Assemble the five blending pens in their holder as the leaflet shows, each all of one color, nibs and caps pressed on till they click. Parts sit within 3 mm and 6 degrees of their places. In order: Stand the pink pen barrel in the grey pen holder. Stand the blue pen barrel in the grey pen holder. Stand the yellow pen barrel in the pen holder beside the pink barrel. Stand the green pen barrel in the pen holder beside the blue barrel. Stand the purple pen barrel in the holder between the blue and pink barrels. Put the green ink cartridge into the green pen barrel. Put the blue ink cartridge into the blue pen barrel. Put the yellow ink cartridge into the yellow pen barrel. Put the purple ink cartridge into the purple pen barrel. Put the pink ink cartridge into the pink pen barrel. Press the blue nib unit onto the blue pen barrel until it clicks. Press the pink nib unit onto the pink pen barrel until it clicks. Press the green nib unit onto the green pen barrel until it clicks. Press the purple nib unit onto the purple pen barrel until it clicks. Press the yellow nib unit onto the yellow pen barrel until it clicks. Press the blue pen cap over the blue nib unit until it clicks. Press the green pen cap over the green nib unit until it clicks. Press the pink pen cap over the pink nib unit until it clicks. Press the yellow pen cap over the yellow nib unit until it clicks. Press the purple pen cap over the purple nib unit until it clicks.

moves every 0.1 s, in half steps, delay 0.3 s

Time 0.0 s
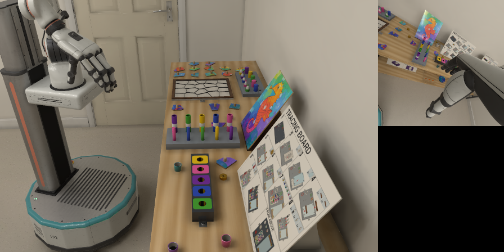C531 R410617523500600501596500471136t521485675i530648677m506649678r482650673l460647646e349531624

hold
R499504502
R499518502e500518500
R500534500e500536500
R500546500e500544500
R500552500e501542498
R501546503e500542500
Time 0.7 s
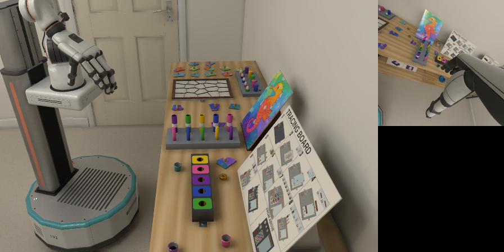C531 R410620523500600501596500471136t521485675i530648677m506649678r482650673l460647646e349533624

R501540503e499542502
R499536502e499542502
R500536500e500542500
R500524500e499538502
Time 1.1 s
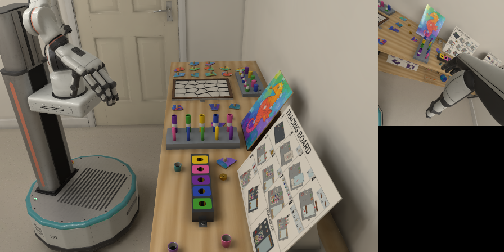C531 R410631523500600501596500471136t521485675i530648677m506649678r482650673l460647646e349542623

hold
R499500502
hold
hold
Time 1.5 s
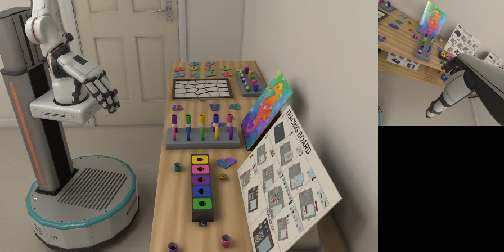C531 R410638523500600501596500471136t521485675i530648677m506649678r482650673l460647646e349551624

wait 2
Ri501500500r500495501
Ri502500500m501500500r500467498l502482507
Ri503500500m502500500r502419471l506440504
Rm503500500r503417436l510413472
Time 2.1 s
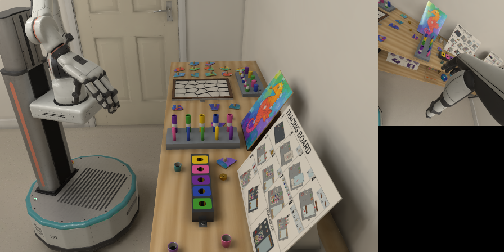C531 R410637523500600501596500471136t521485675i530648677m506649678r482650673l460647646e349551624

Rr503450428l508433436
Rr501488453l503471440
Ri501500500r501500483l500498467
Rr500501496l501500494
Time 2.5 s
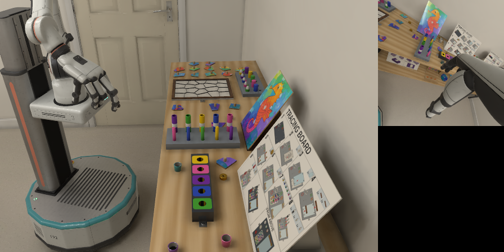C531 R410637523500600501596500471136t521484675i533648677m508649678r484569643l466583648e349551624

Rr500500498l501500497 B501500500
Rr500500498 B509498500
Rl500501497 B521495500
B534491500
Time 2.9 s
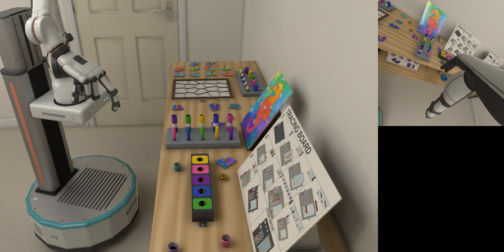C531 R410637523500600501596500471136t521484675i534648677m509649678r486557596l469554587e349551624

B545488500
B553487500
B559486500
B560485501
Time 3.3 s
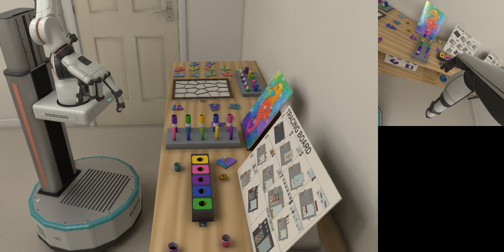C531 R417637519500600501596500471136t521484675i534648677m509649678r486557594l470555585e356551620

B559485501
B556486500
B548488500
B539490500
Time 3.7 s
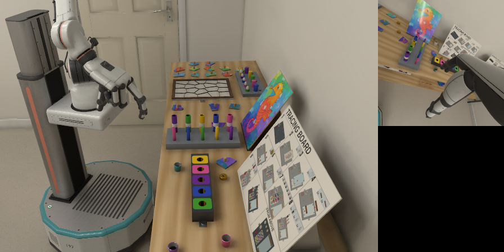C531 R436637508500600501596500471136t521484675i534648677m509649678r486557594l470555585e378551607

B528493500
B515496500
hold
hold
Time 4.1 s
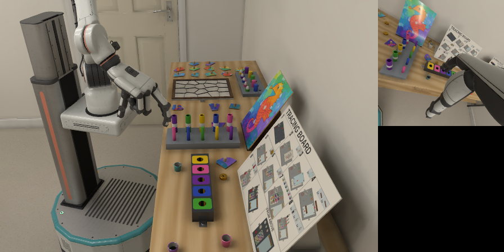C531 R458638495499600501596501472136t521484675i534648677m509649678r486557594l470555585e397551596

hold
hold
hold
hold
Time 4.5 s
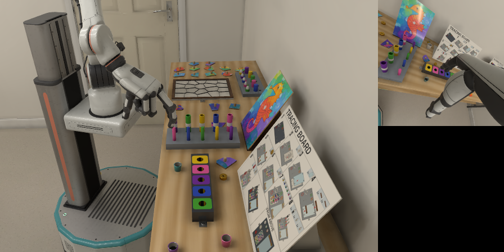C531 R461637493500600501596501472136t521484675i534648677m509649678r486557594l470555585e400551594

hold
R514498511t500505501i500492501m500494500
R531498522500498500500t500511501i500486501m500489500
R556498539500492500500t500511501i500486500m500488500
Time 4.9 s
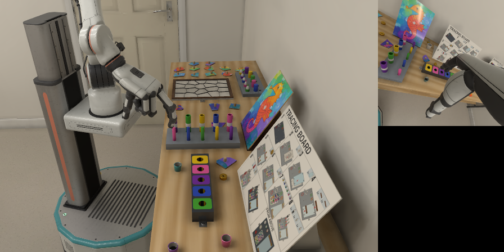C531 R461637493500600501596500472136t521484675i534648677m509649678r486557594l470555585e400551594

R574498551498486499500t500513500i500489500m500488500
R587498561498480499500t500512500i500488500m500488500
R592500564499474497500t500512500i500487500m500488500
R592500564500468496500t500513500i500488500m500488500
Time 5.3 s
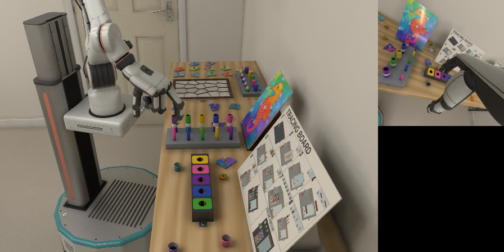C531 R470637499499600501597501475118t522496677i534633678m509637678r486557594l470555585e400551595

R588498562500466496500t500512500i500488500m500488500
R587498561502466497500t500511500i500488500m500488500
R588500560503464495500t500510500i500488500m500488500
R586502558503464495500t500510500i500488500m500488500
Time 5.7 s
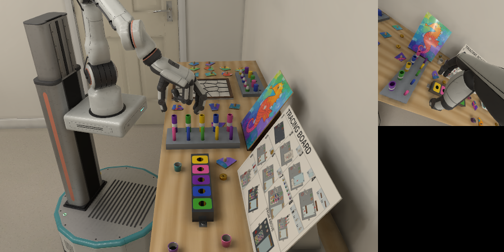C531 R490637512500600500600500496087t521512677i534618678m509622678r486557594l470555585e402551594

R588504560503464495500t500509500i500488500m500488500
R588508562503466495500t500509500i500488500m500488500
R588516562500468496500t500510500i500494500m500488500
R588524562500470496500t500510500i500496500m500495500
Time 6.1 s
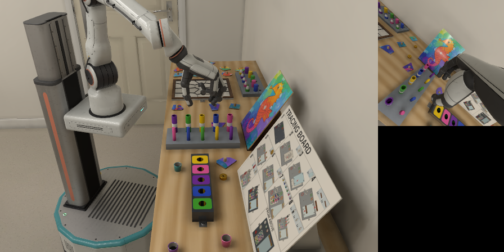C531 R506638523501600501598499519061t521523677i534604678m509608678r486557594l470555585e408552588

R584534557503474495500t500510500i500498500m500495500
R569546548503482495500t501508498i499493498m500495498r500500499l501501498
R550552533502490497500t500501500i500499500m500498500r500500501l501500500
R528544520t500503500i500499500m500498500r500500501
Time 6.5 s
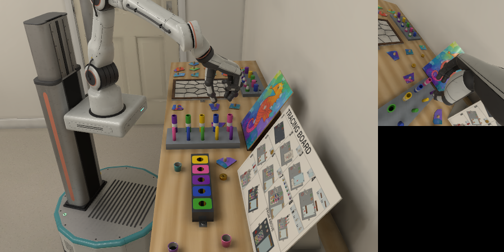C531 R528642538502600501590498545036t522536677i534593678m509594678r486557594l470555585e419555581

R510530506t501517496i499493499m500493498r500500497l500500498
R499514502t499500500i500501500m500501500r500500499l500501500
R497506501t499496501m500503501r500500501l500500501
R498502499i501506501r500500502l500500501
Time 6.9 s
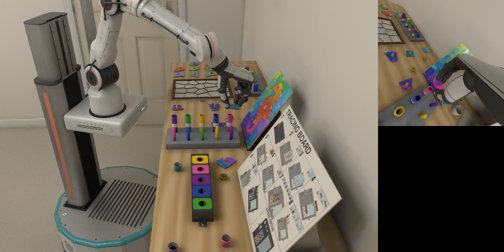C531 R538652545502600503586497551027t522542676i534590678m509591678r486557594l470555585e429559578

hold
hold
hold
hold
